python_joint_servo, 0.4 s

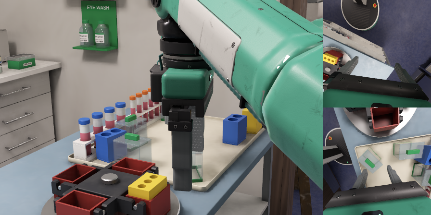R joints 85 51 -81 123 -91 96 -3, 478 -209 1005, 0 0 -100, 96 -27 0, 59. L joints 106 75 -80 133 -69 105 -118, 379 328 1133, 0 0 -100, 0 100 0, 110. Torso joints 640. Base. Camera 306 843 1354, 20 -94 -28, -98 -20 -2
right.servo_j([1.477, 0.899, -1.416, 2.140, -1.581, 1.669, -0.057])
right.gripper.move(0.059)
left.servo_j([1.855, 1.302, -1.401, 2.320, -1.204, 1.837, -2.068])
left.gripper.move(0.110)
torso.move(0.640)
base.move(0.000, 0.000, 0.000)

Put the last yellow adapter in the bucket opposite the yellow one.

right.servo_j([1.447, 1.179, -1.382, 2.217, -1.571, 1.665, -0.269])
left.servo_j([1.855, 1.301, -1.401, 2.319, -1.205, 1.838, -2.068])
